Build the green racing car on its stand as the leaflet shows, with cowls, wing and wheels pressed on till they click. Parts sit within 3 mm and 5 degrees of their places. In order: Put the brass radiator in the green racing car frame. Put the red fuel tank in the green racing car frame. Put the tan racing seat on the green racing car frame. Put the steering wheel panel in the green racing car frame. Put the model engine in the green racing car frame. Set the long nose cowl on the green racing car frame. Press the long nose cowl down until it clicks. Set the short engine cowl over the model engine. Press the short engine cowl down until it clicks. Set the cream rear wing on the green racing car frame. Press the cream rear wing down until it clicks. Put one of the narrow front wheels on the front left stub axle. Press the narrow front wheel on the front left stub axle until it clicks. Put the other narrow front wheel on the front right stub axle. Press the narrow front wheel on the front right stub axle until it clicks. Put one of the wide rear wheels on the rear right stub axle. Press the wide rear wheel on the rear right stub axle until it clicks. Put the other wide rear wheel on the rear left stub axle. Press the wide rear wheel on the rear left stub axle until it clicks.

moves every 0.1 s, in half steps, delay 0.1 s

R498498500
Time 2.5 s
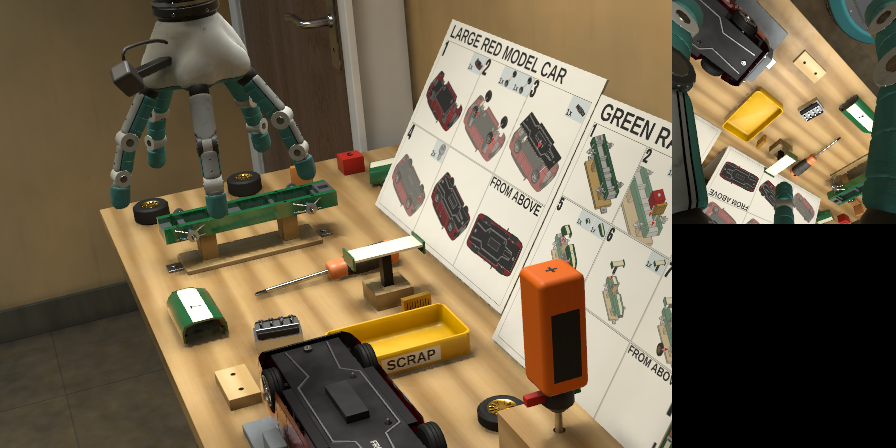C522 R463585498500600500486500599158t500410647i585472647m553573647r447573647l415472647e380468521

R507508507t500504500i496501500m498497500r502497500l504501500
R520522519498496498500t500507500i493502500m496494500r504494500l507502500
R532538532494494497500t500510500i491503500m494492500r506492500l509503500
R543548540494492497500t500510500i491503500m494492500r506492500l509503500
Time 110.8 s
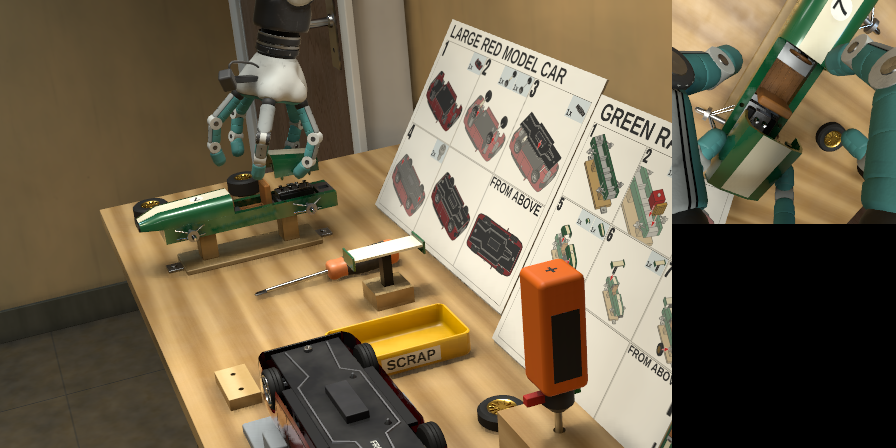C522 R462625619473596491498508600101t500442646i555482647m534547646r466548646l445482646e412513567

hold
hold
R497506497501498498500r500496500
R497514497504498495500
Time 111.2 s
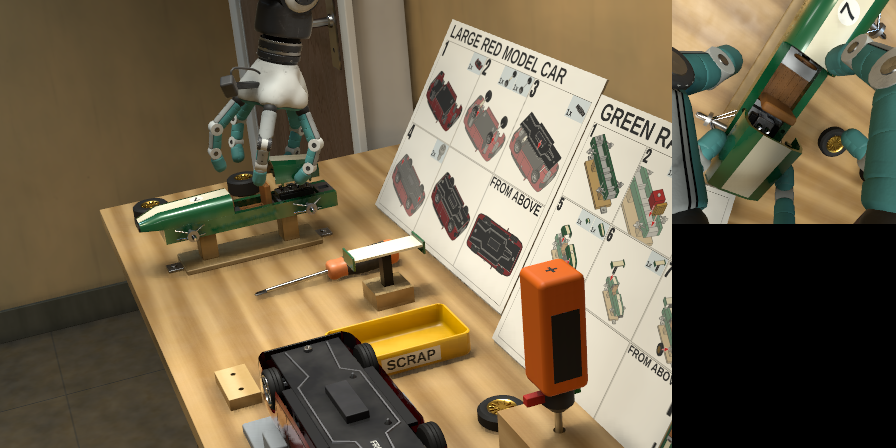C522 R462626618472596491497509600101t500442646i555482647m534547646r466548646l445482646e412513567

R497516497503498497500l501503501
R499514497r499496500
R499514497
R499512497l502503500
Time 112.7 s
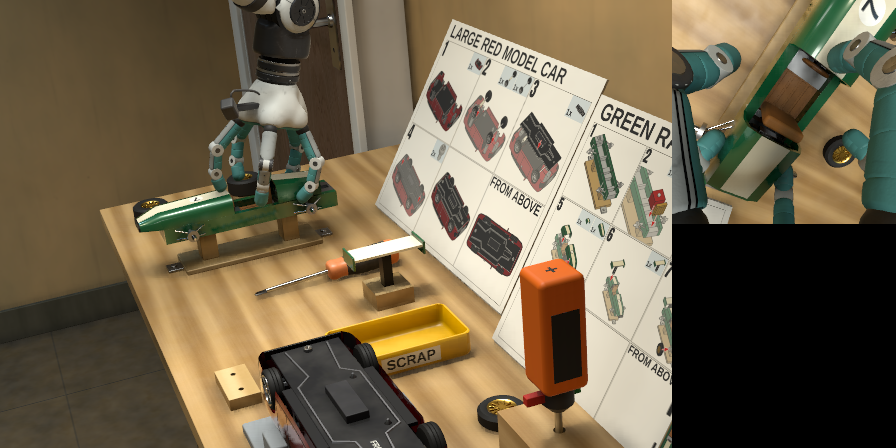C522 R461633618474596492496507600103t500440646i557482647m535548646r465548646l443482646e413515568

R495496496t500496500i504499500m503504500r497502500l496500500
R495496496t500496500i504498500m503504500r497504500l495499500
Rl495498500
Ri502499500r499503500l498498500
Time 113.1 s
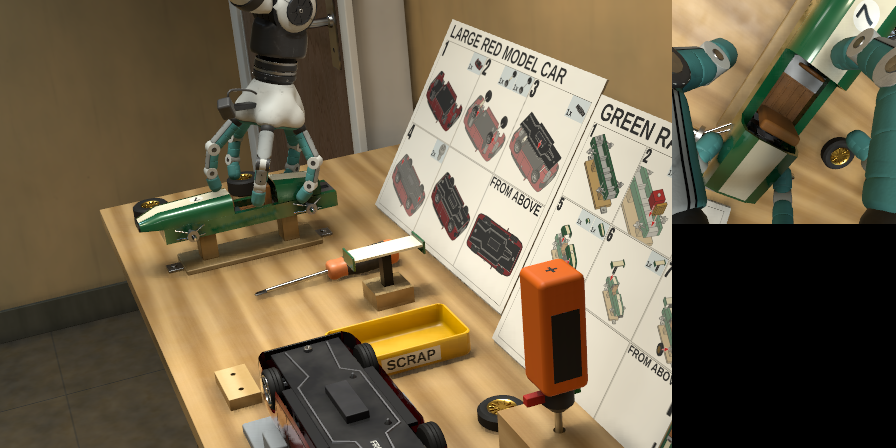C522 R460633618474596492496507600112t500436646i561481647m538552647r461551647l439482646e412514568

Rr501501500l500498500
hold
R499494497
R499476497
R499456496
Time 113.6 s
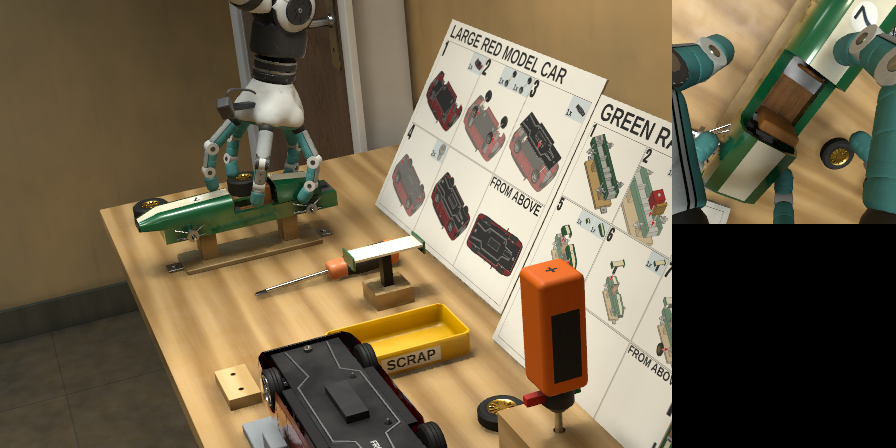C522 R460632618474596492496507600116t500435646i562480647m539553647r461553647l437480646e412514568

R502454486
R507462473
R512480458
R513496452
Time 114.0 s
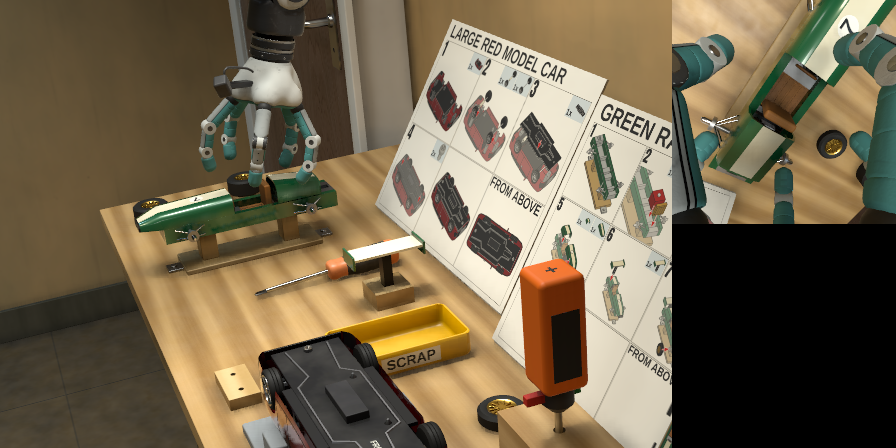C522 R461624615474596492496507600116t500435646i562480647m539553647r461553647l437480646e410510565

R509510465
R503516484
R499520496
R499518497
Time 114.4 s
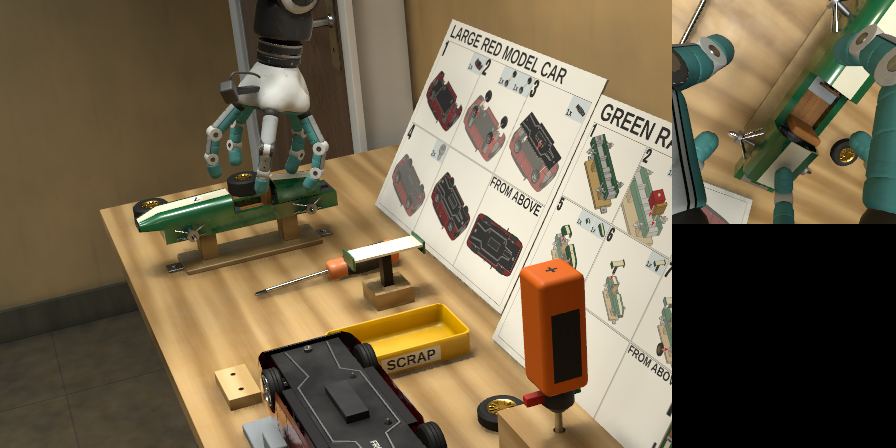C522 R463625608474596492496507600116t500435646i562480647m539553647r461553646l437480646e411509562

R495524496
R493528496r497502501
Rr496502502
R492518493r495503503
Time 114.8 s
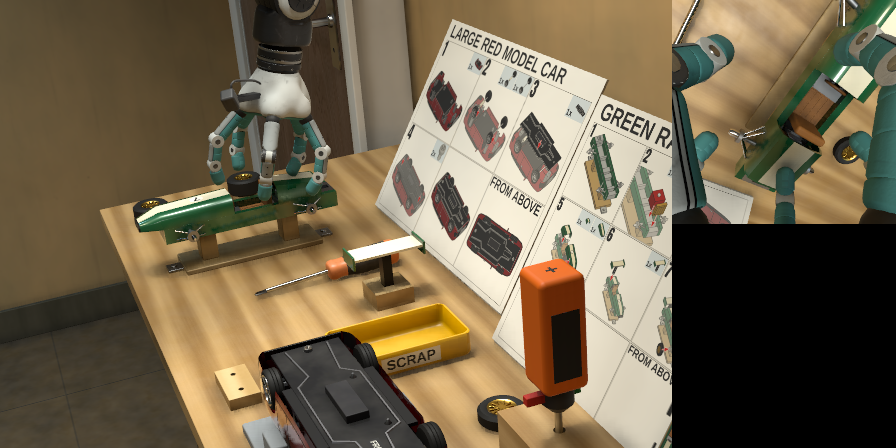C522 R464627609477597495496504600114t500435646i562480647m539553647r464551644l437480646e411509562

R492504493
R494488494r494504503
R495478496r494503502
R496472499r497502501
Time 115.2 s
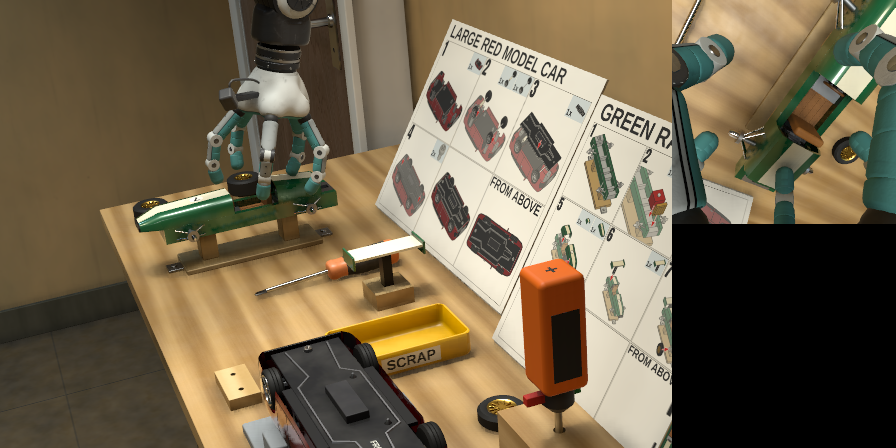C522 R463626608476597494496505600116t500435646i562480647m539553647r461554647l437480646e410509561

R497478497r501499500
Rr503498499
hold
hold
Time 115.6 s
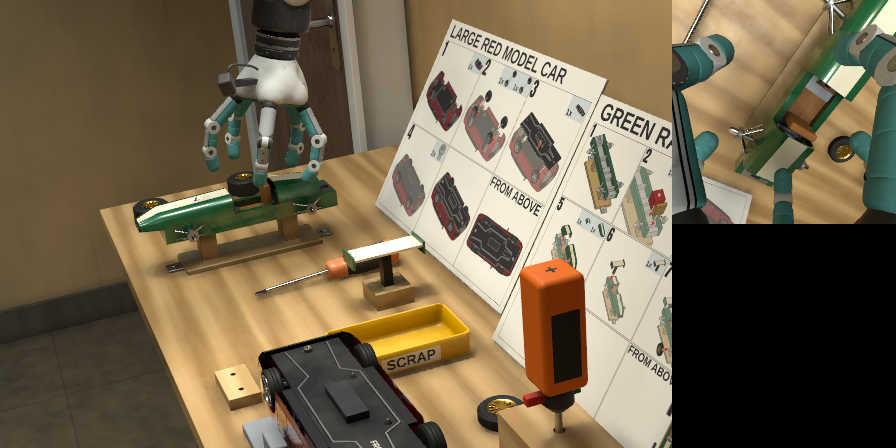C522 R463622608475596492496507600117t500435646i562480647m539553647r460554647l437480646e410508561

R505488491503496499500t500501500i499501500m499498500l502501500
R512480481503490497500r501499500
R526488464504478495500t500505500i492503500m495493500r505494500l508502500
R541504446506468494500t500501500i499500500m499499500r501499500l501500500
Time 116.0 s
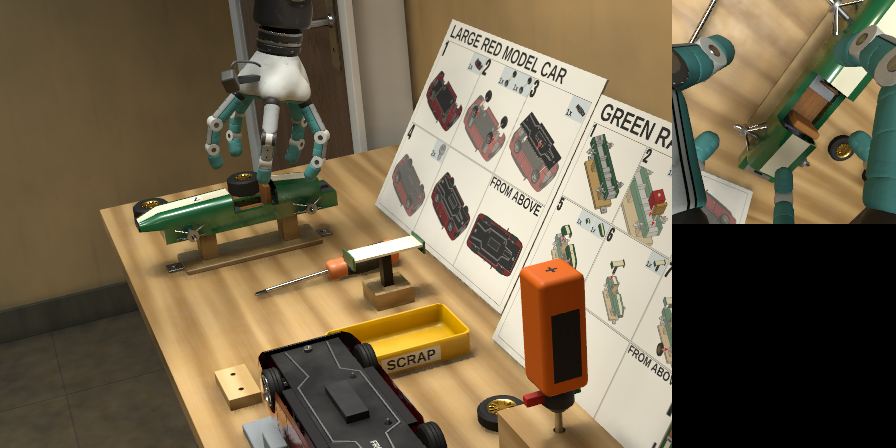C522 R464620606476597492492506600115t500435646i562480647m538552646r461553647l438480646e409507560

R557512428509460490500t500503500i496501500m497496500r503496500l505501500
R568516415510454489500t500498500i503499500m502503500r499502500l497499500
R571516410508454488500
R572518408506456489500l497499500
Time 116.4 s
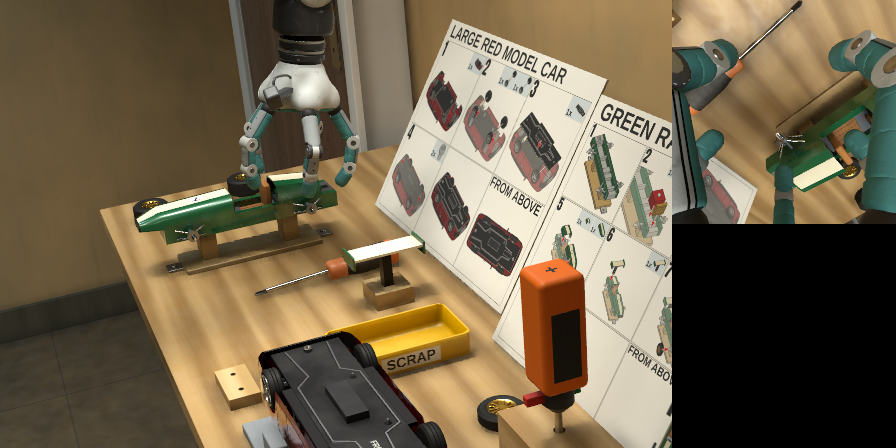C522 R477623592484598493464501593107t500438646i558481647m536549647r464550647l442481646e412506554

R572518408504456489500r499501500
R571518410504454489500
R562516419502456488500
R551514432501460490500
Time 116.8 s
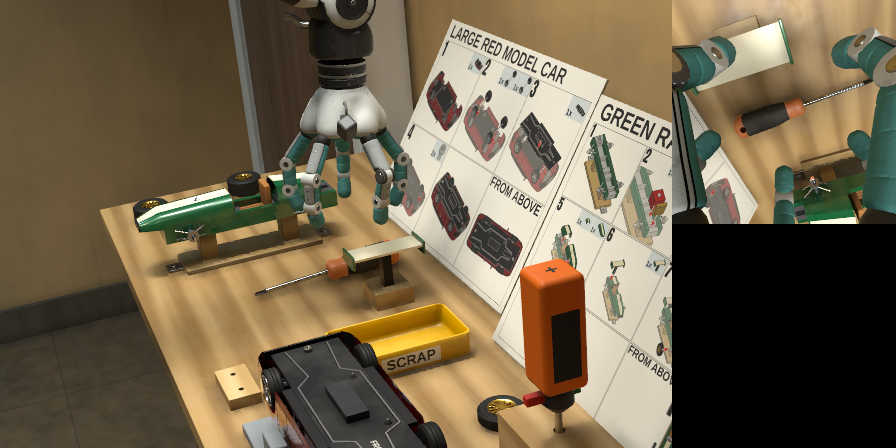C522 R493627573494600493435501576112t500436646i561481647m538552647r463552647l439480646e417508547

R536508453501470492500
R523504468500480494500
R511500485
R502500494501498498500
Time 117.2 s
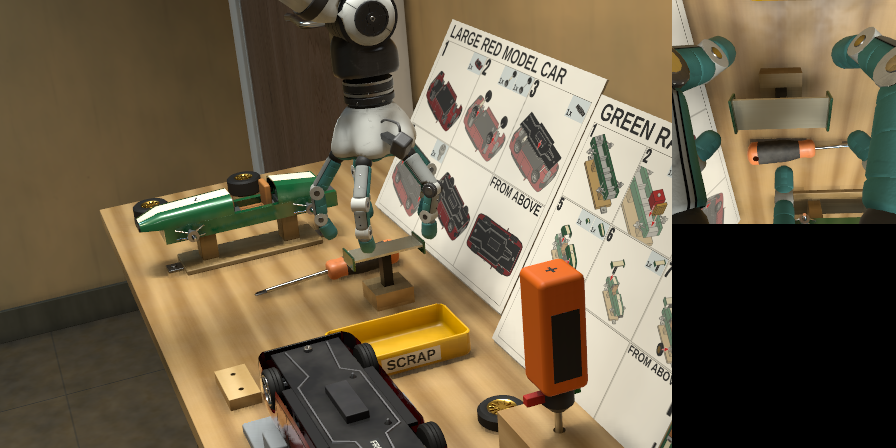C522 R502630562501600493419505558112t500436646i561480647m538552647r463552647l439480646e420509543

hold
hold
R499516497
R499536497
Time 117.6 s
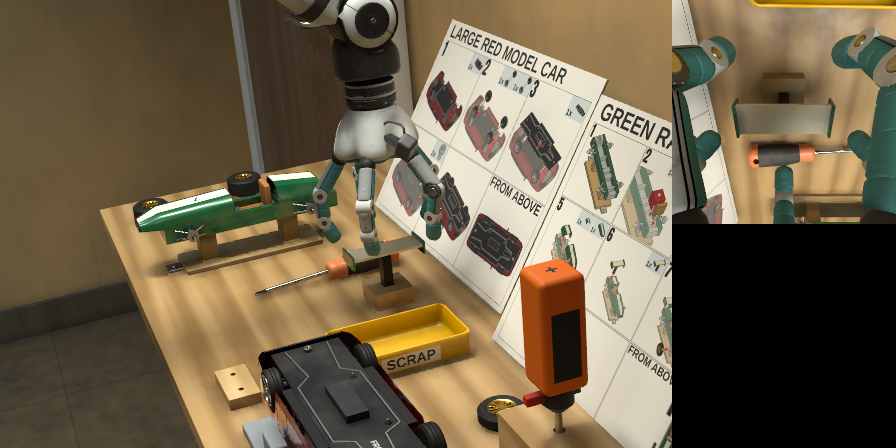C522 R503630561502600494418505557112t500436646i561480647m538552647r463552647l439480646e420509543

R498542499
R498534499
R499520497
R499504497
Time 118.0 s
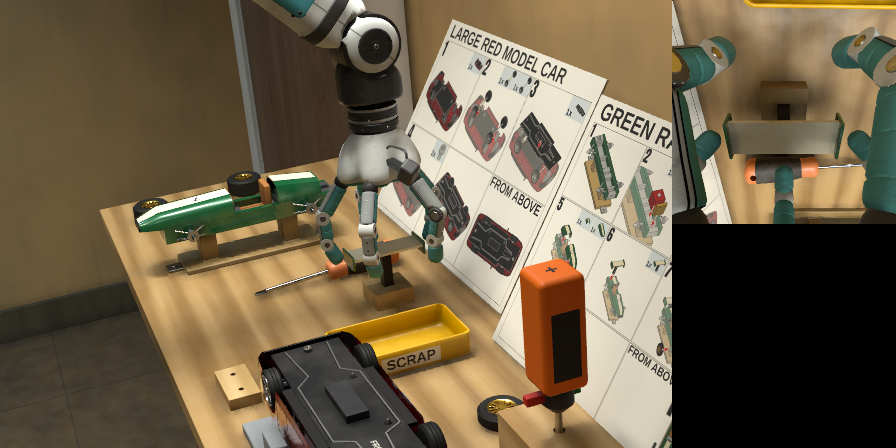C522 R503638561502600494418505557112t500436646i561480647m538552647r463552647l439480646e424513544

hold
Rt500502500i499500500m499499500r501499500l502501500
R498498499t500503500i497501500m498497500r502498500l503501500
Rt500507500i491503500m494492500r505493500l509503500
Rt500500501i499500500m499499500r500499500l501500500
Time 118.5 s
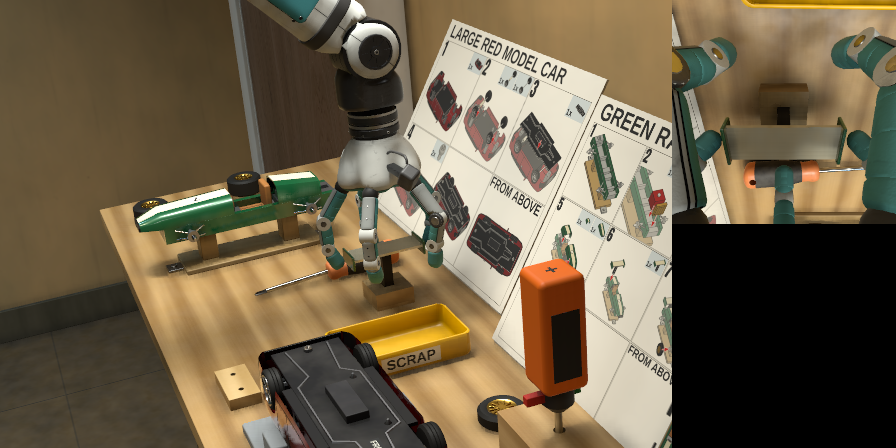C522 R503639561502600494418505557110t500437646i560481647m537551647r463551647l441481646e424513544

Rt500504500i494502500m496495500r504495500l507502500
R498498499t500501500i501500500m500501500r500499500l499500500
Rt500501500i499500500m499499500r501499500l501501500
R497498501t500502500i499500500r501499500
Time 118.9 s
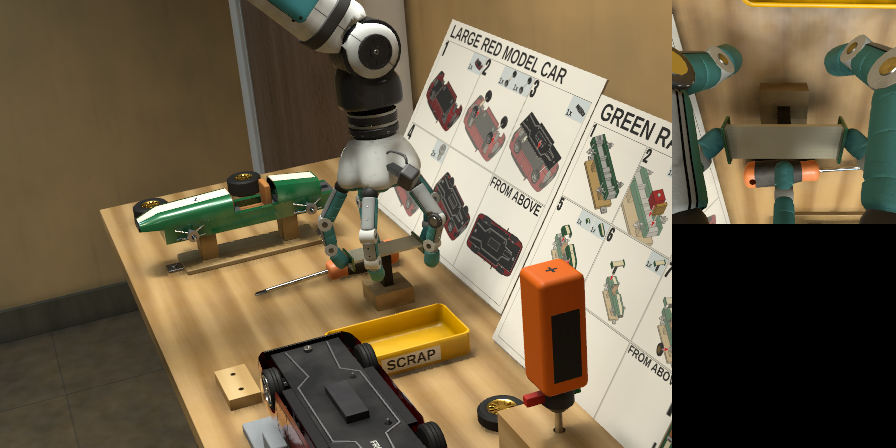C522 R503639561502600494418505557100t500441647i555482647m534547647r466546647l445482647e424513544

Rt500503500i496501500m497496500r503497500l505502500
Rt500507499i490503499m494492499r506492499l510503499
Rt500510499i485505498m491487498r509488498l516505498
Rt500499500i502499500m499499500r498502500l501501500
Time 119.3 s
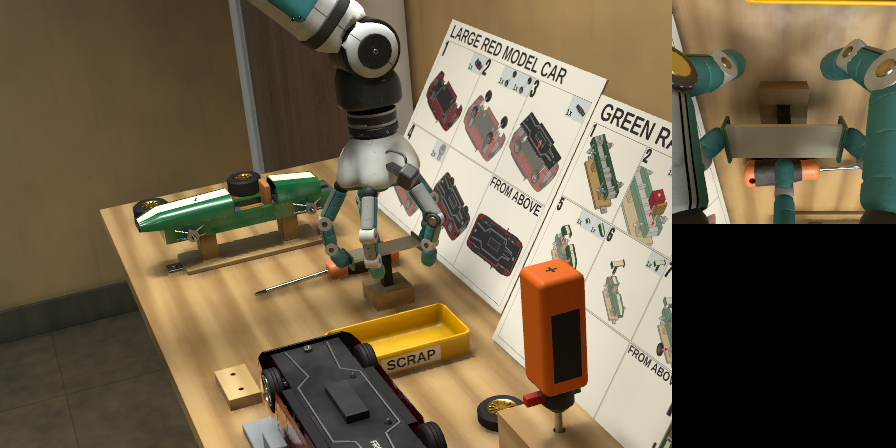C522 R503639562502600494418505557092t500446646i549484646m534545647r470541646l447482646e424513544

Rm498500500
Ri509497501l499502500
Rl500502500
R499496497m497499500l501502500
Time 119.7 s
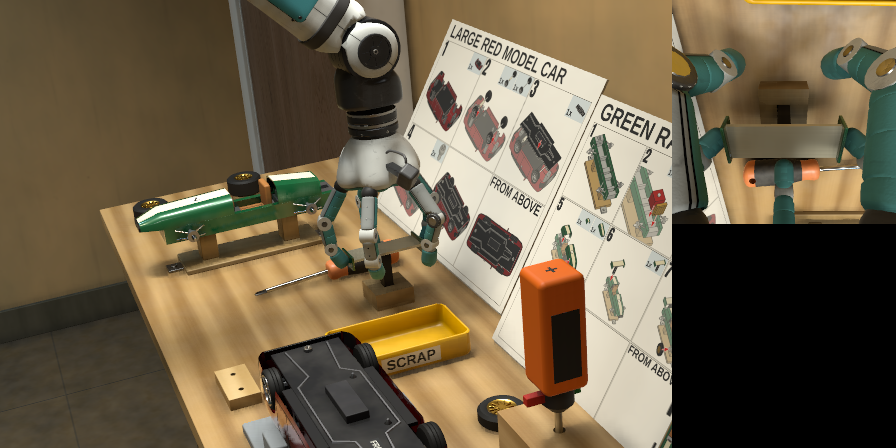C522 R503639562502600494418505557096t500444647i552483647m534546647r468545647l446482647e424513544

R499476497
R498454499l502502500
R494442504500506500500m497498500l503502500
R491442516500516500500
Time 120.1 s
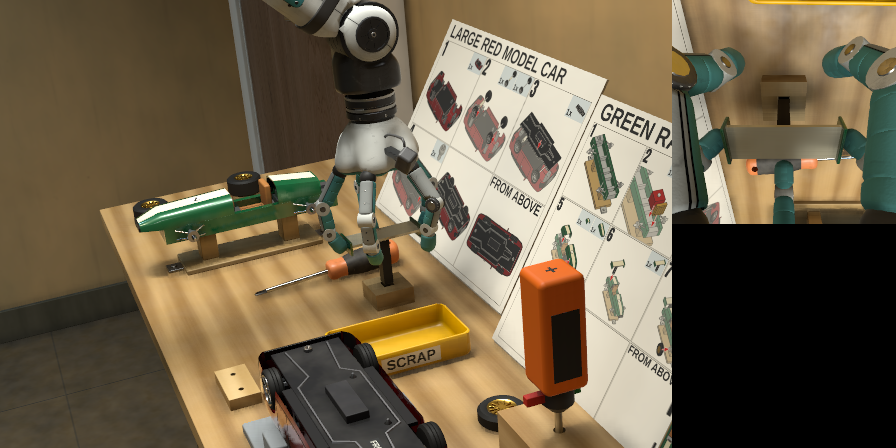C522 R502632562502600494419506558097t500444647i553483647m533547647r467545647l445483647e422511543

R486450536502534501500m497497500
R478460556502550501500l504502500
R468466578502564501500
R460466597502570501500m497497500l505502500
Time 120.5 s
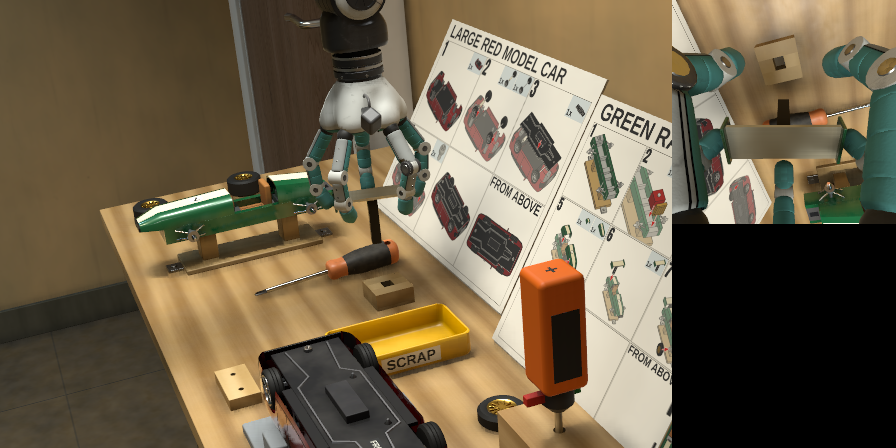C522 R499622572500600494439505579097t500444647i553483647m533547647r467545647l445483647e417507545

R457470606500570500500m497496500
R457476608500568500500
R457478608502566501500l505502499
R455478605502564501500
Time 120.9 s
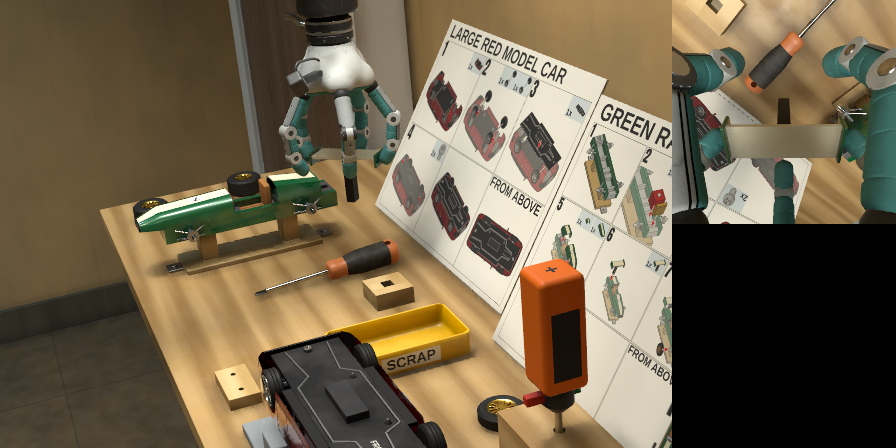C522 R489617595498600495488505599097t500444647i553483647m534546647r467545647l446482647e412506553

R458480604501564503500
R460488597501564503500m496496499
R469504576499562502500
R477518551500556500500m495496499l505503500
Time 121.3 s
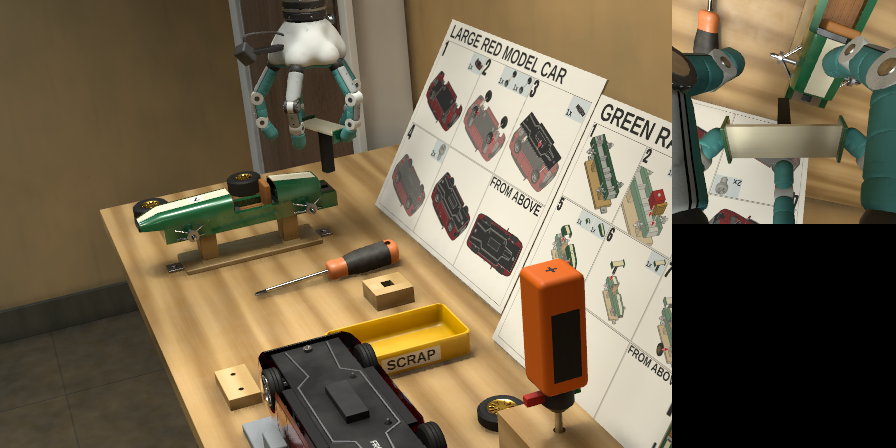C522 R480614618495600496535506593097t500444647i553483647m534546647r467545647l446482646e410509562

R487528527502538501500
R494526511502520501500
R497516501m495496500
hold
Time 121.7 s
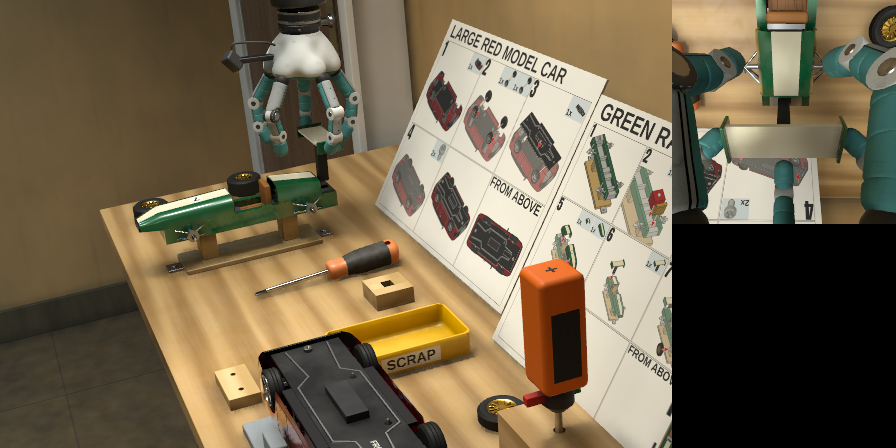C522 R478620624493600497558506582097t500444647i553483647m533546646r467545647l446482647e411512566

R499498497l506504500
hold
R499498497
R495502496503500497500m495495499l506504499
R492508498504500495500
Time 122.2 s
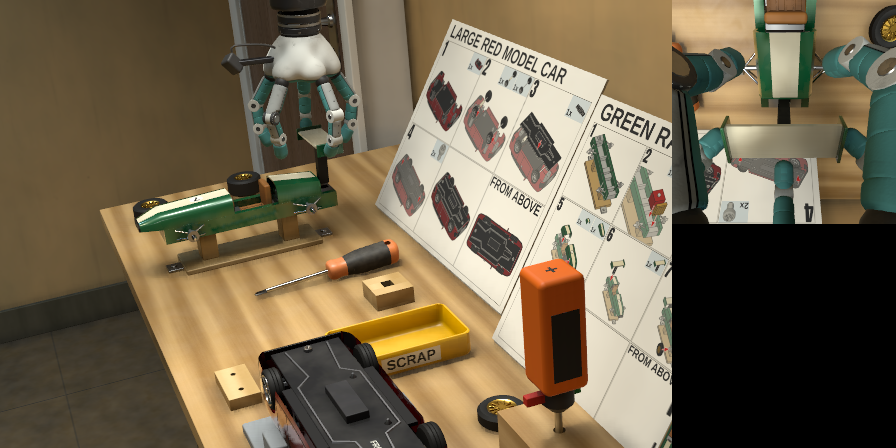C522 R478620624494600498557505582097t500444647i553483647m534546647r467545647l446482647e412512566

R494510498m494495499
R497510497501498498500
R499506497
Rl507504499
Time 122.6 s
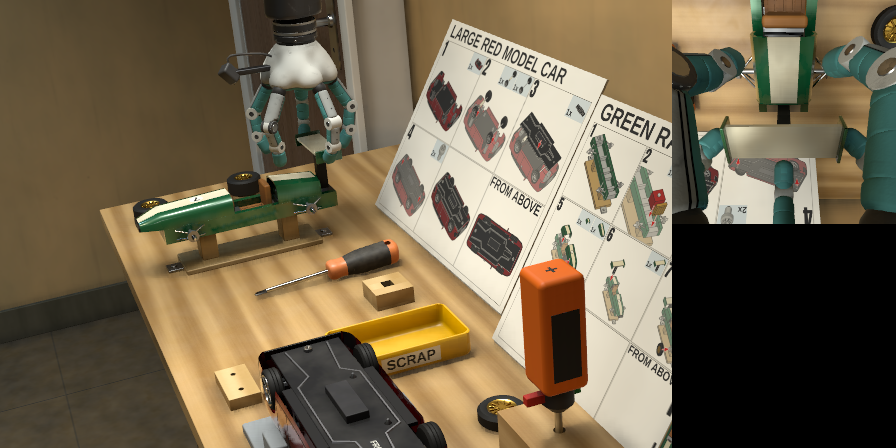C522 R477623624496600499557503582097t500444647i553483647m533546646r467545647l446482647e411512566

hold
hold
R499506497
R499512497l507505499
R499514497m494494500
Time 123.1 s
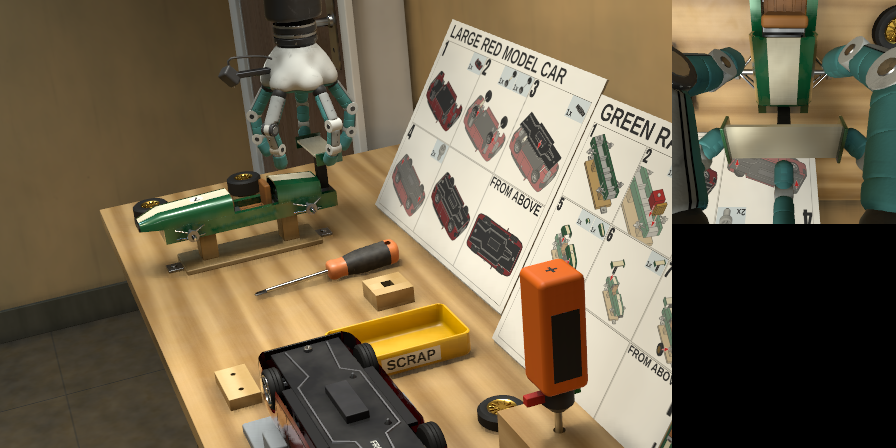C522 R477624624496600499557503582097t500444647i553483647m533546646r467545647l446482646e411512566

R499512497t500498500i502500500m495496500r499502500l505504500
R497506497i503499500m495497500r498502500l504504500
Rt500498500l504503500
Rr499501500l504503500
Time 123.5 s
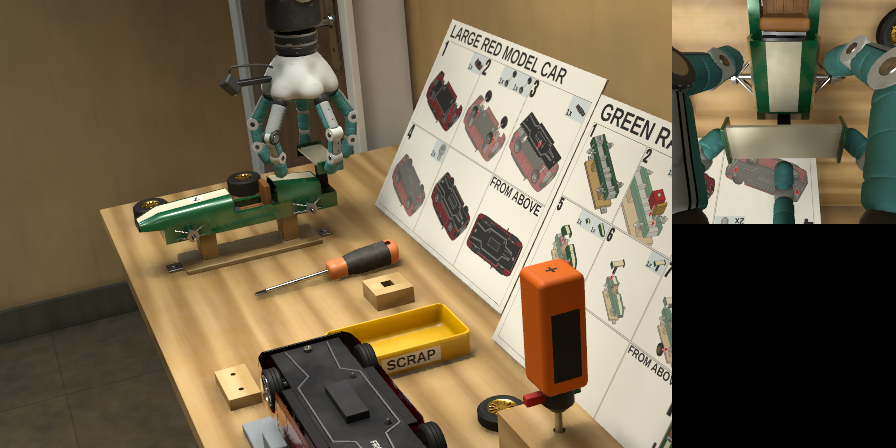C522 R477626624496600499557503582099t500442647i555482647m533546647r466546647l446483647e412513567

Rt500499500m496498500r499501500l503502500
Rt500497500i503499500m498500500r498503500l501501500
R497496497t500499500i501500500m498499500r499501500l502502500
Rt500496500i504499500m501502500r498504500l498500500
R497496497t500496500i504499500m502503500r498503500l497500500
Rm503503500r498503500l496499500
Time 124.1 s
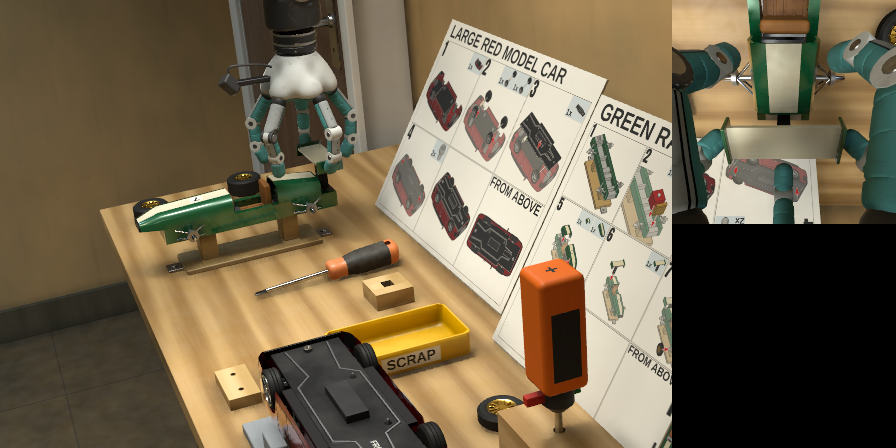C522 R477626624496600499557503582103t500440647i557481647m533548647r464549647l444483647e411512567

Rm503503500l496498500
Rm503502500
Rl498498500
hold
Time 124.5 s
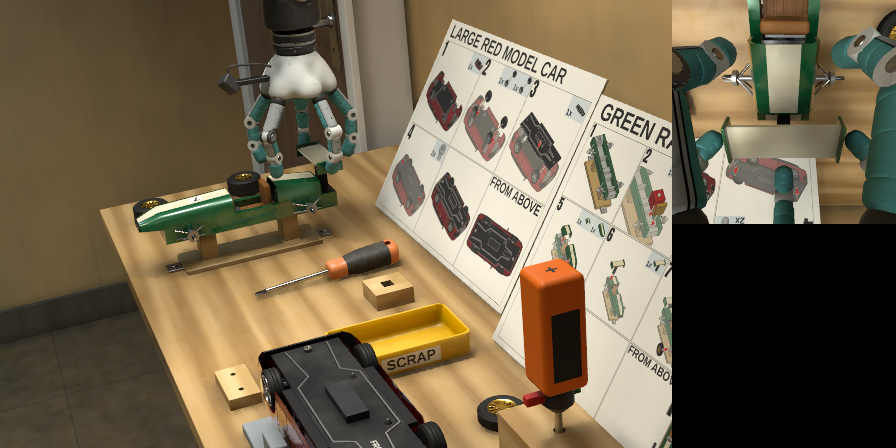C522 R477626624496600499557503582111t500436647i560480647m537551647r463551647l440481647e411512567

hold
R493478496
R486462491
R465470485
R448490479
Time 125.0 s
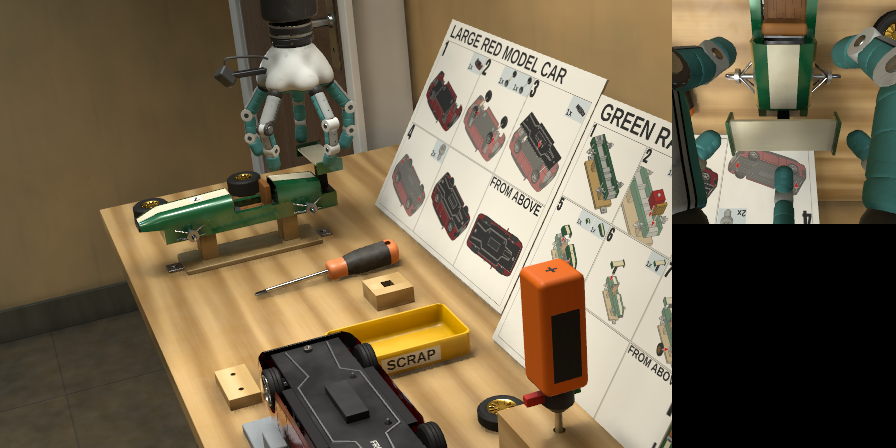C522 R476622623496600499557503582111t500436647i560480647m537551647r463551647l439480647e409510565

R456506481
R475514488
R490518493
R497520497
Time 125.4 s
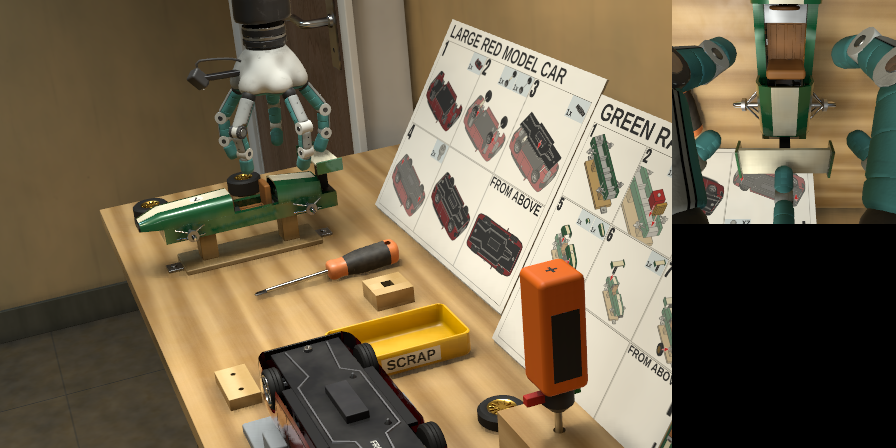C522 R467622620496600499557503582111t500436647i560480647m537551647r463551647l439480647e405506563

R497522497
R497528497
hold
R496520494r501501503
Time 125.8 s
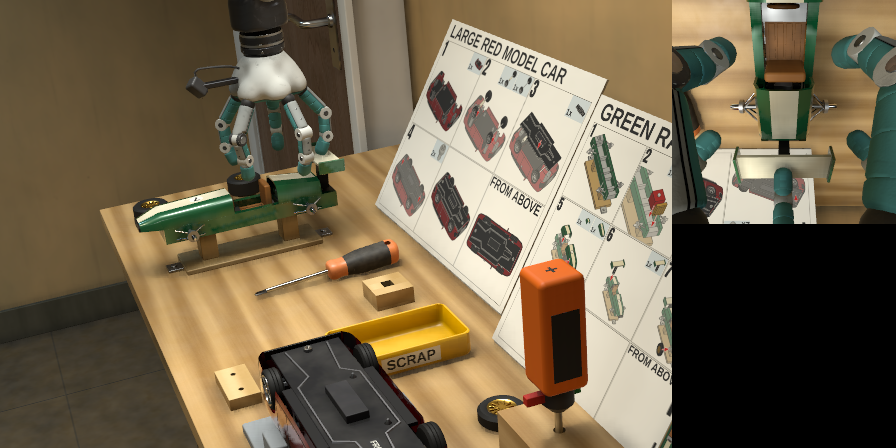C522 R467624620500600501557500582112t500436647i560480647m537551647r462551645l439480647e404506563

R496504494
R496488494
R499478496
R501470496r501500501
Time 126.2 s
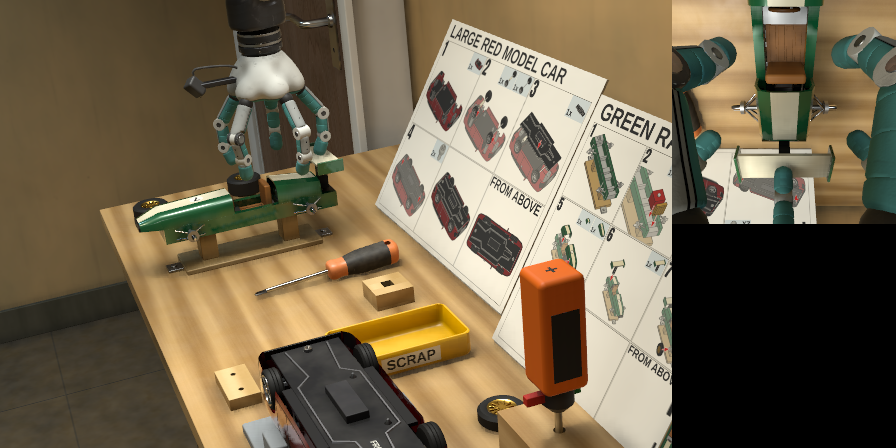C522 R467623620499600500557501582112t500436647i560480647m537551647r462552647l439480647e404505563

R499478497r500499500
R497490497r500499499
hold
R499498497
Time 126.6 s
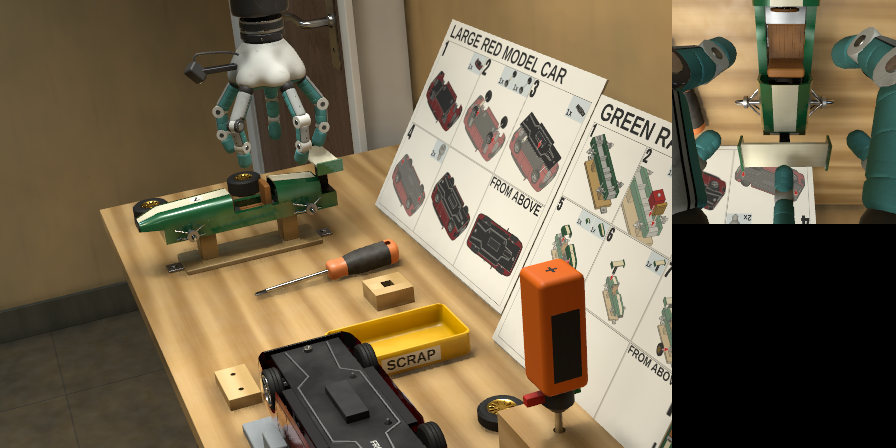C522 R467620620496600499557503582111t500436647i560480647m537551647r463551647l439480647e403505562

R501496496t500501500i499500500m499499500r501500500l501500500
R504484489498498499500t500502500i497501500m498498500r502498500l502501500
R508474475492494498500t500510500i486504499m492489499r509488499l513504499
R520476450483486494500t500502500i498501500m499499500r501498500l502501500
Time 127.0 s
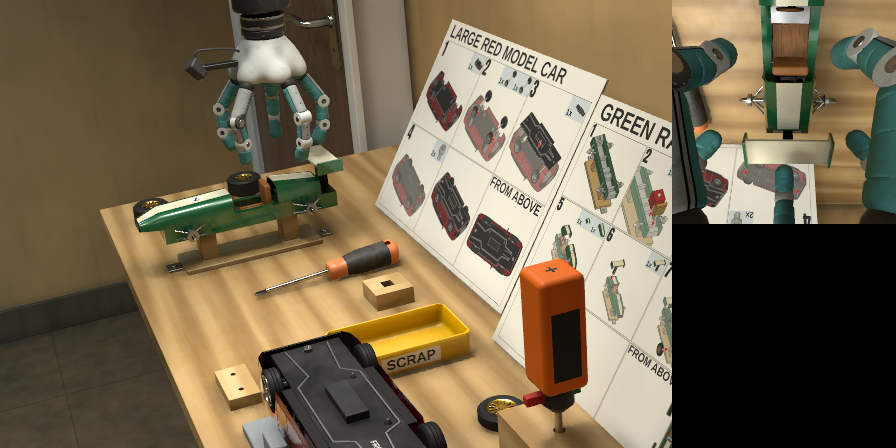C522 R468618618497600498556504583108t500438647i559481647m536550647r464550647l441481647e403504561

R532484426477478495500t500506499i492503499m495493499r505493499l509503499
R543488407470474495500t500497500i505498500m503504500r496505500l495499500
R549490394468474494500t500497500r497504500
R551492386470476496500
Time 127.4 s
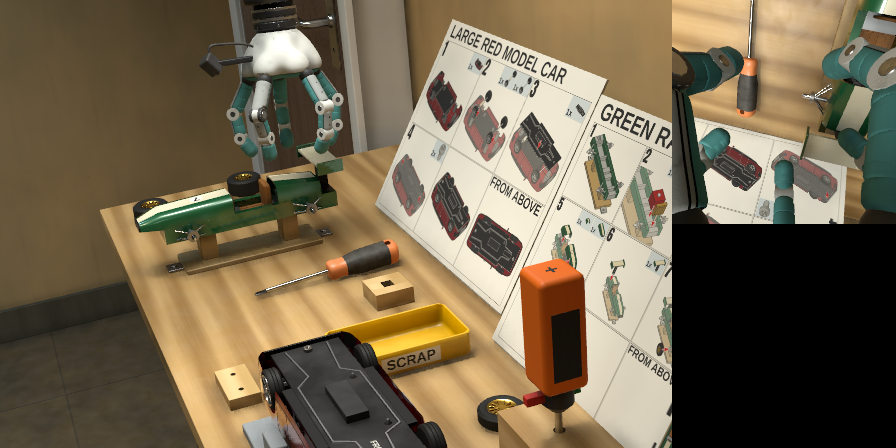C522 R476614601502598479542518589099t500442646i554483646m533546646r467546646l446483647e404503559

R550494384473480498500l498499500
R551498386475482500500
R551498386475484500500i501500500
R551498386475484500500
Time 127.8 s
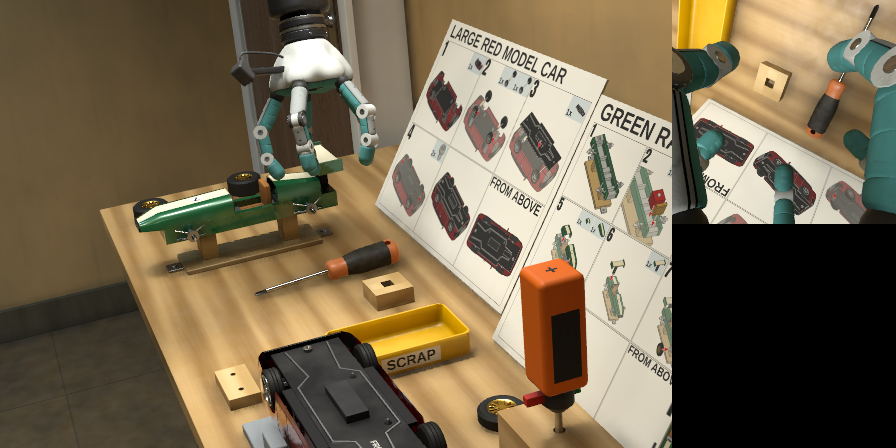C522 R487614576507592461528535589105t500439646i557481646m535549647r464549646l442482647e407504555

R550498386475484500500
R550500384475484500500
R552500384475482500500
R551500386477482501500
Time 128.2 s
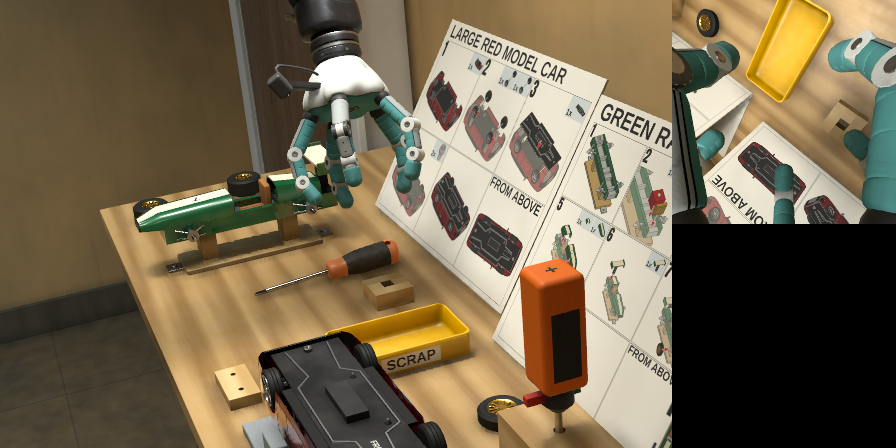C522 R499613551512584447517551584106t500439646i558481646m535549647r464549646l442481647e413505550

R551502386477484501500
R551508386474484502500
R551516386472482502500
R549526388470482503500
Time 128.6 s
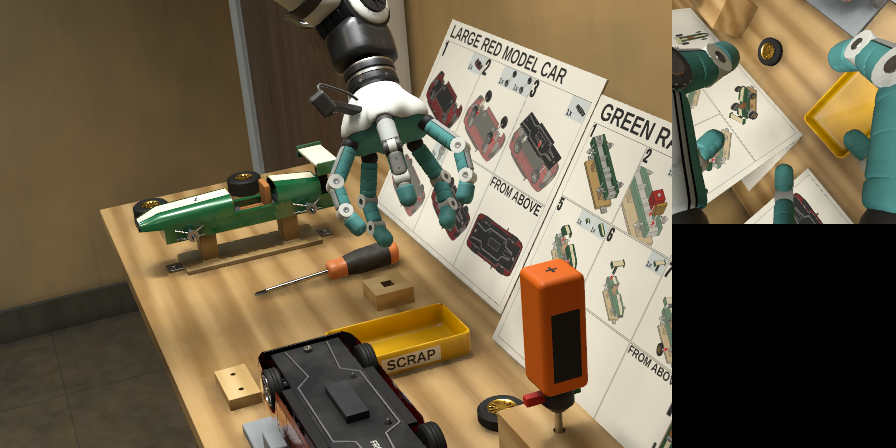C522 R511614526518573434506566575106t500439646i558481646m535549647r464549646l442481647e419508544

R548536391470484503500
R546548395469484505500
R545556399468482507500
R539560412468484507500
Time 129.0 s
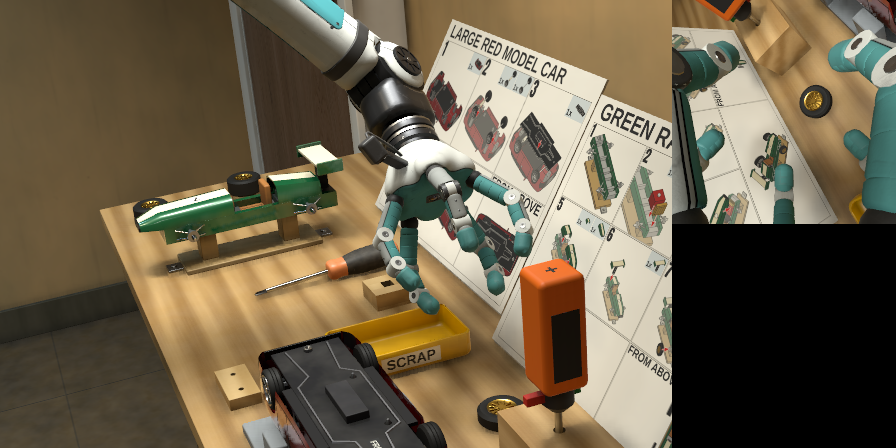C522 R522622502524558422495581558106t500439646i558481646m535549647r464549646l442481647e430517539

R532558426473488504500
R523548449480490502500
R513532466485492501500
R505516485
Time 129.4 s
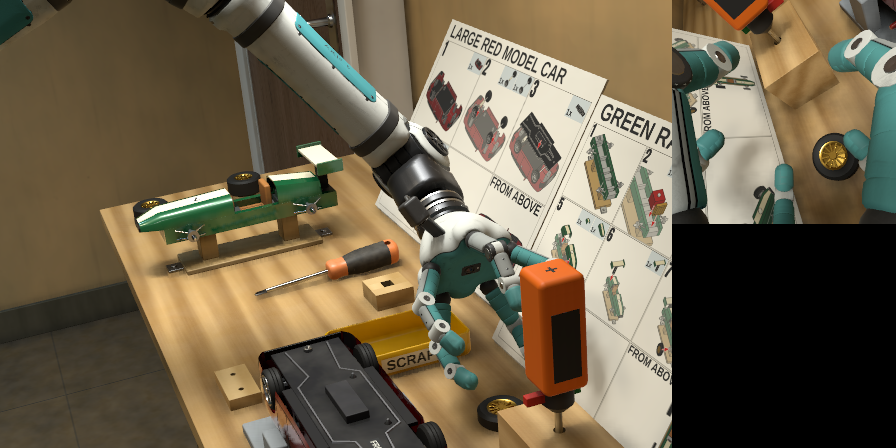C522 R529633488529544415487590542106t500439646i558481646m535549647r464549646l442481647e440531535

R500504494
R498498499500500500500
hold
R498500499
hold
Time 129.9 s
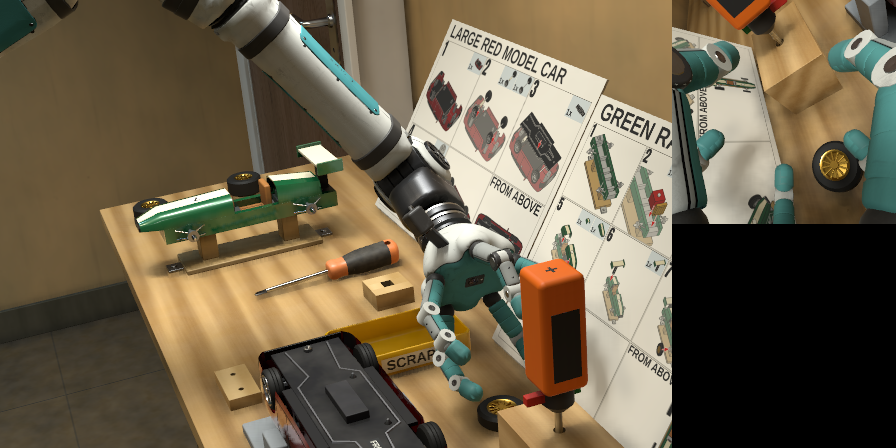C522 R529634487529542414486591540106t500439646i558481646m535549647r464549646l442481647e442533534

hold
R494504500500514500500
R489512501500526500500
R491520501500524500500
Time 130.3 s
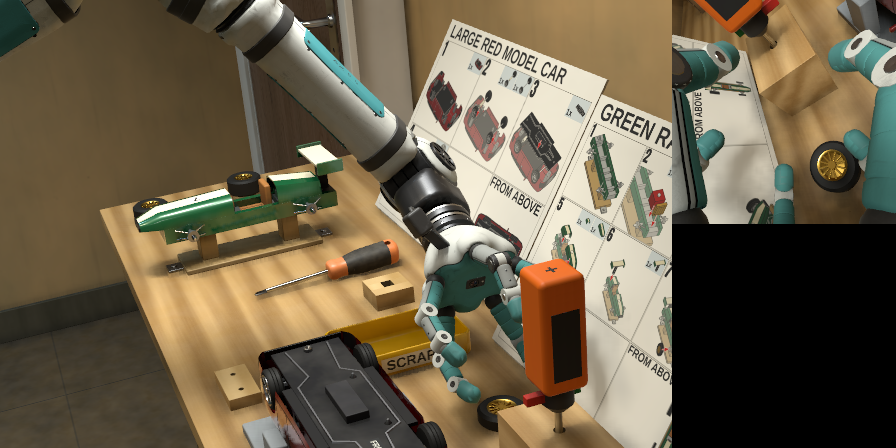C522 R528636487523542412489591541106t500439646i558481646m535549647r464549646l442481647e442535534

R492526499500516500500
R494530500500508500500
R497528501t500502500i498501500m499498500r501498500l502500500
R497518501t500503500i496501500m498497500r502497500l504501500
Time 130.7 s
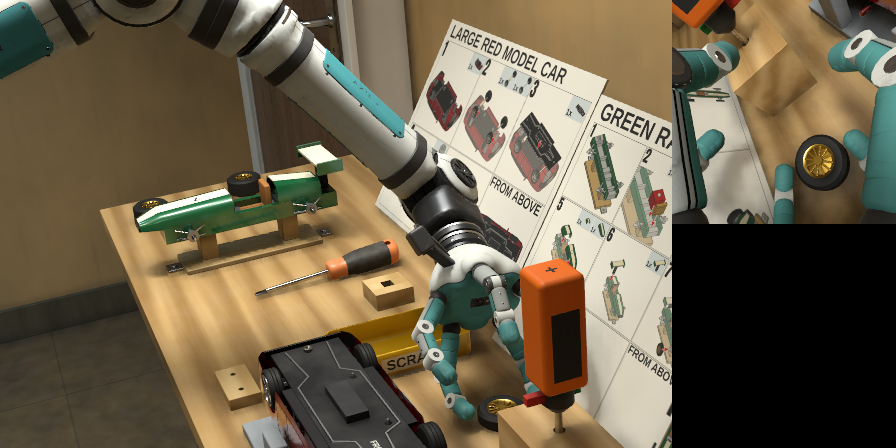C522 R527642487514542410493591542106t500439646i558481646m535549647r464549646l443481647e446543535

R497508501m498497500
Rt500502500l502501500
R499502502t500502500i497501500m498498500r502498500l502501500
Rt500503500i497501500m498497500r502497500l503501500
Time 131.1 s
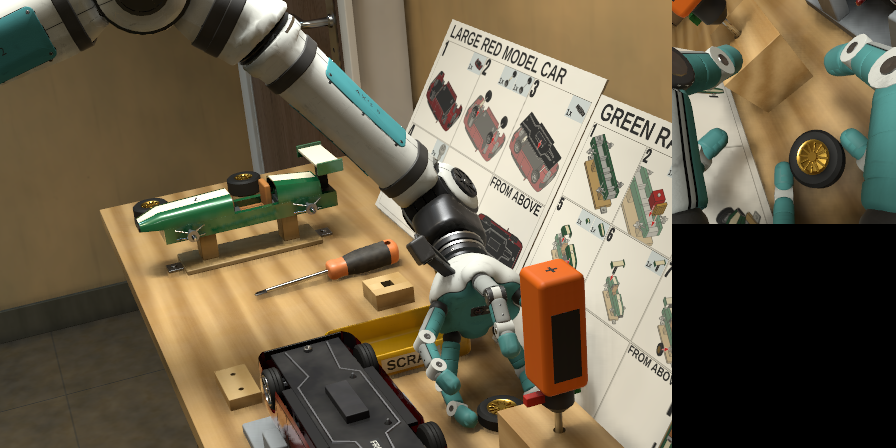C522 R527644487514542410493591542099t500442646i554482646m534546647r466547646l446482647e447545536

R497502501i497501500m498497500r502497500l504501500
Rt500503500i497501500m498497500r502498500l504501500
Rt500503500i497501500m498498500r502498500l503501500
R498500499t500503500i497501500m498498500r503498500l503501500
